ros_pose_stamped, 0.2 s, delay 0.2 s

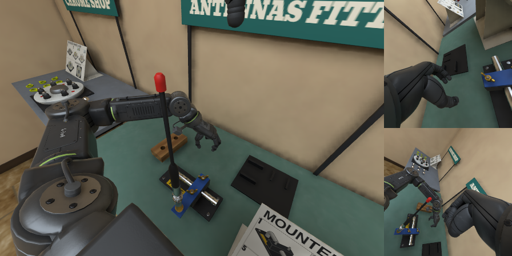R 238 106 594, 8 13 -99, 50 85 16, 0, tips 18 37 68, 15 40 104, 5 37 63, -9 33 56, -19 33 50. L 443 238 172, 0 0 -100, -49 87 0, 40, tips 12 -13 104, 20 -65 105, 5 -66 105, -8 -34 55, -18 -33 50. Base. Head 38 42. Camera 119 53 602, 58 46 -67, 62 -79 0
right_pose: {position: {x: 0.2384, y: 0.1063, z: 0.5944}, orientation: {x: 0.262, y: 0.962, z: 0.076, w: 0.020}}
right_gripper: {position: 0.0000}
right_thumb: {thumb_x: 0.0179, thumb_y: 0.0372, thumb_z: 0.0678}
right_index: {index_x: 0.0145, index_y: 0.0398, index_z: 0.1045}
right_middle: {middle_x: 0.0049, middle_y: 0.0366, middle_z: 0.0627}
right_ring: {ring_x: -0.0085, ring_y: 0.0334, ring_z: 0.0558}
right_little: {little_x: -0.0186, little_y: 0.0328, little_z: 0.0499}
left_pose: {position: {x: 0.4429, y: 0.2383, z: 0.1716}, orientation: {x: 0.256, y: -0.967, z: 0.001, w: 0.001}}
left_gripper: {position: 0.0401}
left_thumb: {thumb_x: 0.0124, thumb_y: -0.0128, thumb_z: 0.1042}
left_index: {index_x: 0.0195, index_y: -0.0653, index_z: 0.1050}
left_middle: {middle_x: 0.0052, middle_y: -0.0656, middle_z: 0.1048}
left_ring: {ring_x: -0.0084, ring_y: -0.0339, ring_z: 0.0552}
left_little: {little_x: -0.0180, little_y: -0.0328, little_z: 0.0498}
base: {forward: 0.0000, left: 0.0000, turn_left: 0.000}
head: {pan: 0.664, tilt: 0.732}

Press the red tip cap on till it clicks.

finished: true
